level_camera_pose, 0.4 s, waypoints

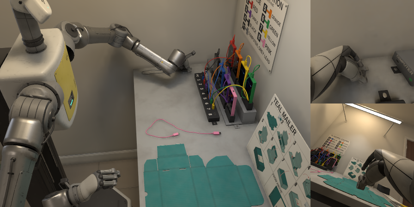R -177 926 662, 81 44 38, 47 -88 2, 9, tips 17 33 122, 18 68 124, 7 47 81, -11 44 71. L 160 1022 1504, 47 87 14, 30 0 -96, 1, tips 18 -38 121, 19 -65 122, 7 -47 72, -11 -44 64. Base. Camera 1025, -3 65 76, 100 4 0
R456732415581544538547412502009t500500500i500500500m500500500r500500500 L540756626547587514530500404001t500500500i500500500m500500500r500500500 B500500500

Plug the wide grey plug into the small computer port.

R456731416 L540751627547587515529500404000t502481492i504520489m500500495r500498495
